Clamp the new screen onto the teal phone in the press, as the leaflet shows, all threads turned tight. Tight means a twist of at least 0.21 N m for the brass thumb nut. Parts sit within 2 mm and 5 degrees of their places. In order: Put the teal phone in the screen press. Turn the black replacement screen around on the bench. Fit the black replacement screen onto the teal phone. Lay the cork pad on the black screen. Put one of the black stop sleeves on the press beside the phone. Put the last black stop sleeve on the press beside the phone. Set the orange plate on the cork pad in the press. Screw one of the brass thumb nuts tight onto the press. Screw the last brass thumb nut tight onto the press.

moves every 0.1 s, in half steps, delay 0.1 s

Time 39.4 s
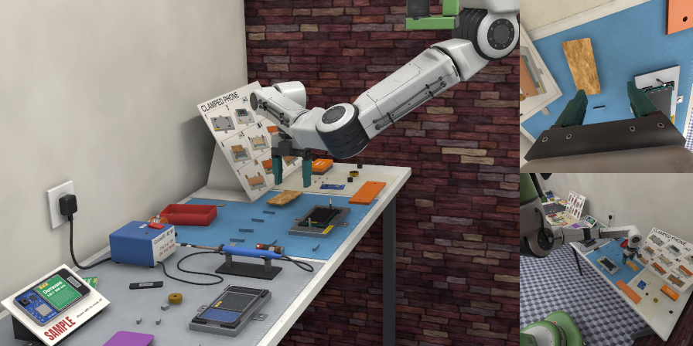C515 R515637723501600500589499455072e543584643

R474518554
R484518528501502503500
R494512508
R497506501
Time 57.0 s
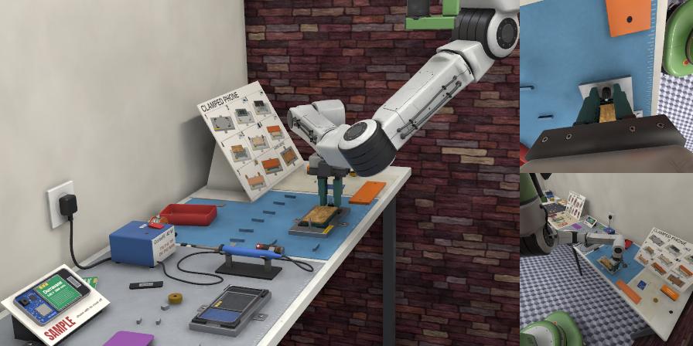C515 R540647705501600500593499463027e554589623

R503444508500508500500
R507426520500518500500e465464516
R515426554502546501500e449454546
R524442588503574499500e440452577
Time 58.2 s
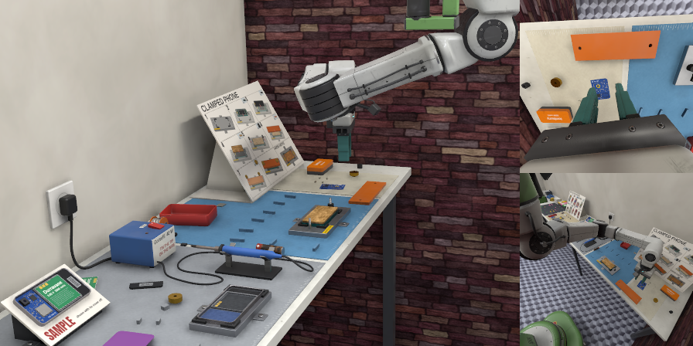C515 R554628755502600504468505405034e535570669

R533500620507604505500
R533498620507604505500
R533498620508604507500
R533502620508604507500e548478609
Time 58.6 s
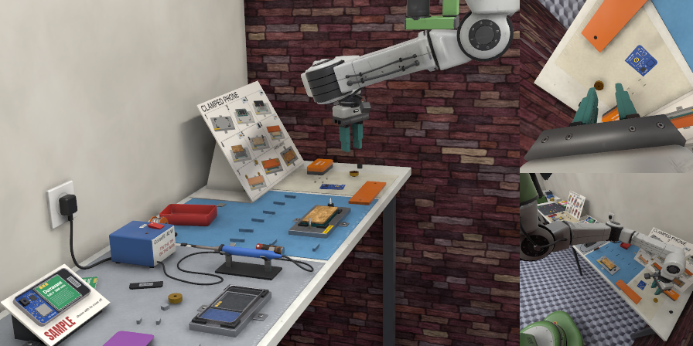C515 R561628780503600506412506452034e540565693

R532510617508600507500e558480606
R529520609508594507500
R522540585506574507500
R515554558505552504500
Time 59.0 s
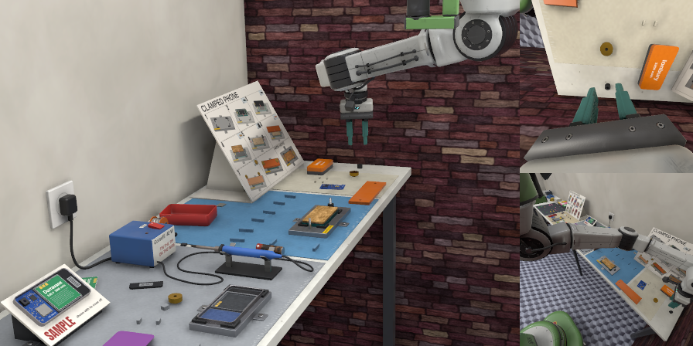C515 R567630801504600509401502513034e552561715

R506552528503528503500
R500540511
R497522501502502501500
R498510499
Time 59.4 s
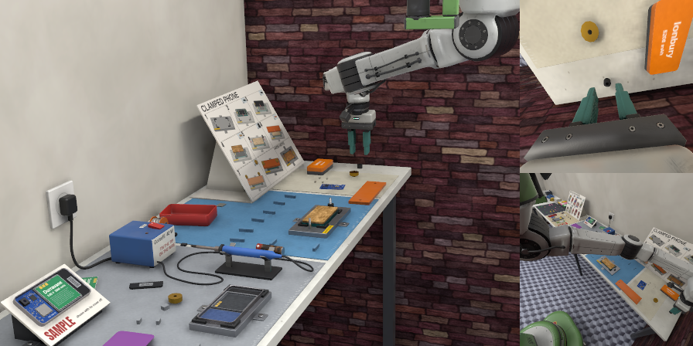C515 R570640809504599509407500537034e560565723

hold
hold
hold
R500508500
R499518502
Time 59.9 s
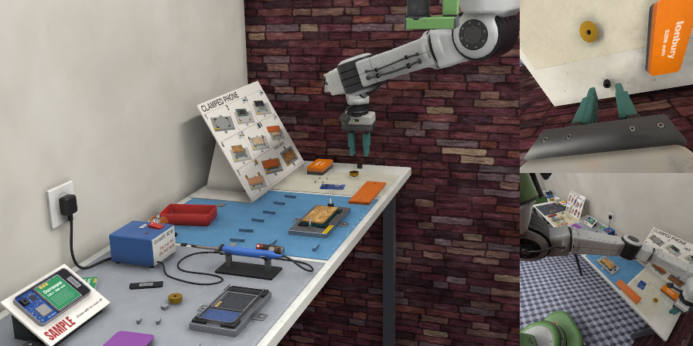C515 R569641809504599510407500537034e560566723

R498530504
R500538504
R501534503
R501522503500498500500
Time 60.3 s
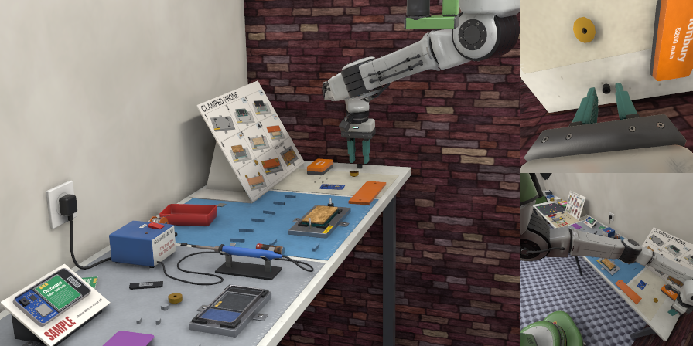C515 R569647810504599510407500537034e563569724

R501510503
hold
hold
R501498498500500500466
hold
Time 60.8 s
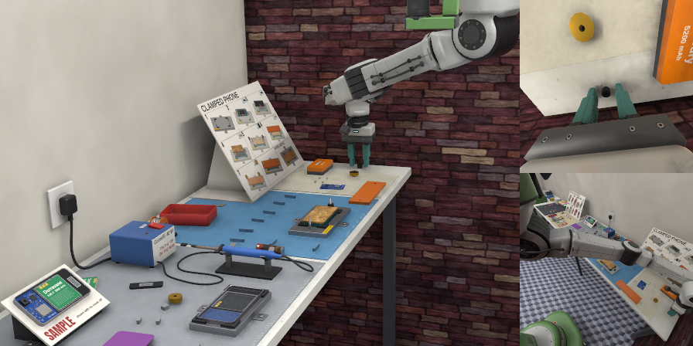C515 R569650811504599510407500536034e565570725

hold
hold
hold
hold
